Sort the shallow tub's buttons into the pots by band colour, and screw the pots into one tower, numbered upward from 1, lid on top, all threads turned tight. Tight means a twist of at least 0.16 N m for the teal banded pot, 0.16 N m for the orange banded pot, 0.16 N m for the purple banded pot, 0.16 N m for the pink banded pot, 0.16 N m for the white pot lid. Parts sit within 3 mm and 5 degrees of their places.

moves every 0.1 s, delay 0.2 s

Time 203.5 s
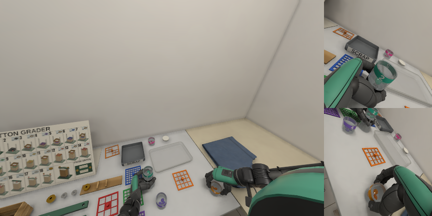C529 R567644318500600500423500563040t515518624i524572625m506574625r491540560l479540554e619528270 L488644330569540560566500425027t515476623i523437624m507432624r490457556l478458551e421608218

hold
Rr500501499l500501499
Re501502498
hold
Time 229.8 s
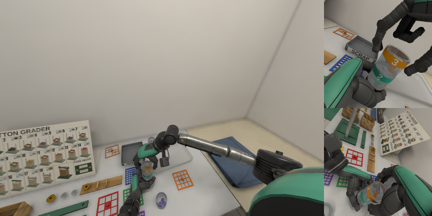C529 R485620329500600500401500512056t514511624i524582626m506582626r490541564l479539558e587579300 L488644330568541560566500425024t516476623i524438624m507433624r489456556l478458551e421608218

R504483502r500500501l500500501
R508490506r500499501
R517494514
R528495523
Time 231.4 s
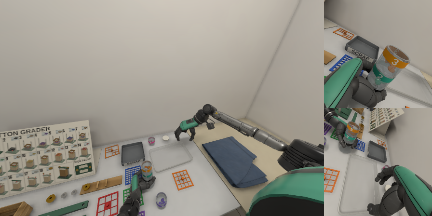C529 R538616370499600500401499512056t515511624i524582626m506582626r490540566l478539560e601566296 L488644330568541560566500425024t516475623i524438624m507433624r489456555l478458551e421608218

R501500501
hold
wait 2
R498499500500499501500
R495497499501498502500
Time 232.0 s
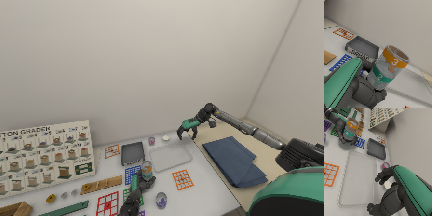C529 R541616372500600500401500512056t515511624i524582626m506582626r490540566l478539560e600566297 L488644330568541560566500425024t516475623i524438624m507433624r489456555l478458551e421608218

R492495499503496504500e501497500
R490493498504494506500e502495500
R487491498505493508500e502495501
R484490497506492510500e503497499
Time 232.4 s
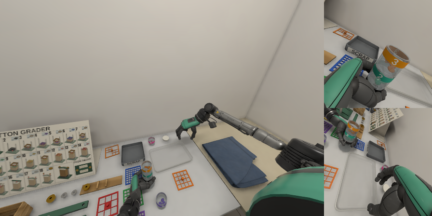C529 R538615372496600503400496508056t515511624i524582626m506582626r490540566l478539560e600566297 L488644330568541560566500425024t516475623i524438624m507433624r489456555l478458551e421608218

R482487496507491512500e503496499
R480484496508490513500e503495499
R478482496510490514500e503494500
R477480496511491516500e504494499
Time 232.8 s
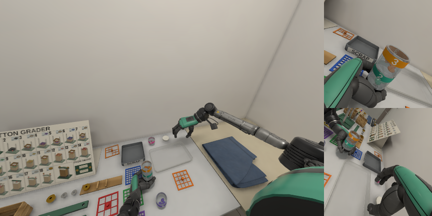C529 R531610371481598511402481495056t515511624i524582626m506582626r490540566l478539560e601564297 L488644330568541560566500425024t516475623i524438624m507433624r489456555l478458551e421608218

R477477497512492517500e505493498
R478475498513493518500e505493497
R479473499514495519500e505493497
R481471501515498519500e505492498
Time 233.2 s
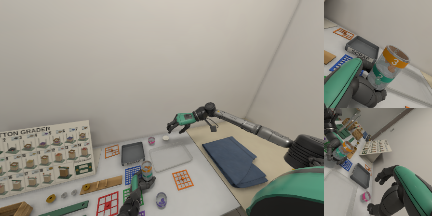C529 R521601370459588523410463478056t515511624i524582626m506582626r490540566l478539560e603561296 L488644330568541560566500425024t516475623i524438624m507433624r489456555l478458551e421608218

R483471503515500519500e506492496
R487471505515503518500e506492496
R491472509514506516500e506491496
R496476512514510514500e506491496
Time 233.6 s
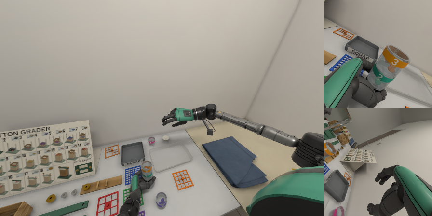C529 R512588372438568538422447466056t515511624i524582626m506582626r490540566l478539560e605558295 L488644330568541560566500425024t516475623i524438624m507433624r489456555l478458551e421608218

R500479515513513512500e507491494
R506483518512516510500e507491494
R513488522510518506500e506490495
R522493527508521502500e507490493
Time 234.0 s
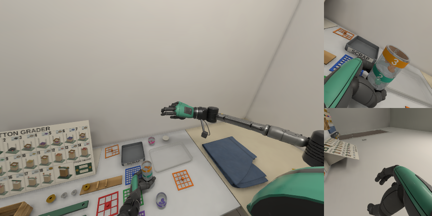C529 R511578378434547559427440467056t515511624i524582626m506582626r490540566l478539560e607554293 L488644330568541560566500425024t516475623i524438624m507433624r489456555l478458551e421608218

R530496531506523498500e508490491
R537502531504524495500e507491492
R542507528501524492500e507490492
R544512524498522489500e508489490
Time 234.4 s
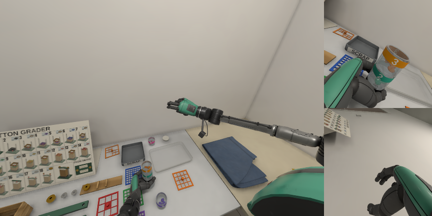C529 R522575389455539580420442484056t515511624i524582626m506582626r490540566l478539560e610550291 L488644330568541560566500425024t516475623i524438624m507433624r489456555l478458551e421608218

R543517518495519486500e506490493
R541522512492516484500
R537529508487513482500
R527534506482508482500
